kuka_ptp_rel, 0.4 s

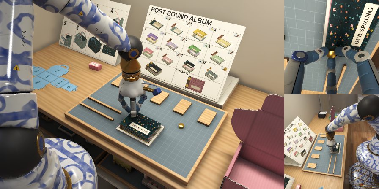R joints -43 40 -52 118 46 44 163, 464 10 69, 1 -1 -100, -93 36 -1, 15, tips 0 -16 146, 13 8 146, -14 8 146. Torso joints 530. Base. Camera -47 -367 658, 65 43 -63, 55 -83 0

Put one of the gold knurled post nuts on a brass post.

PTP_REL {A1 1.30, A2 -1.21, A3 1.75, A4 0.12, A5 -1.75, A6 -0.94, A7 -6.61}
SET_thumb({thumb_x 0.0, thumb_y -7.2, thumb_z 2.4})
SET_index({index_x 9.0, index_y 4.8, index_z 3.7})
SET_middle({middle_x -7.7, middle_y 5.5, middle_z 3.7})
